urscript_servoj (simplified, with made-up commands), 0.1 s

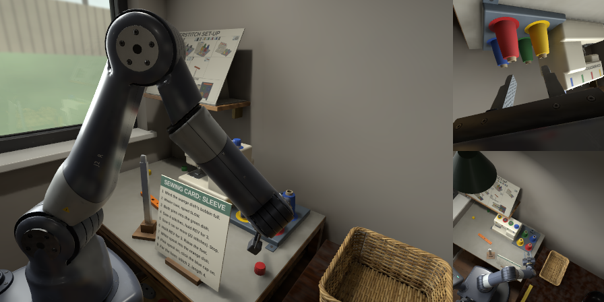R joints 52 35 103 75 67 -137, 468 -198 160, 75 48 -45, -57 82 -6, 46. Torso joints 421. Base. Camera -62 -491 520, 73 59 -33, 64 -77 4
servoj([0.9047, 0.6136, 1.7915, 1.3028, 1.1674, -2.3935])
rq_move(149)
set_torso([0.421])
set_base([0.000, 0.000, 0.0000])

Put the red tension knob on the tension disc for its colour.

servoj([0.9863, 0.6492, 1.7924, 1.2113, 1.1415, -2.3988])
set_base([0.000, 0.000, 0.0001])
